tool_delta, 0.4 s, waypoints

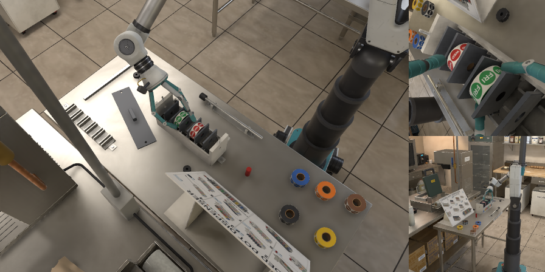R -54 900 558, 57 66 -49, -51 75 42, 78, tips 0 -54 199, 33 25 198, -33 25 198. Base. Camera 998, 1 88 48, 100 -1 0

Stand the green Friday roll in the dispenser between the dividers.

R500498499500500500513t500499500i505510501m495510501 B500500500
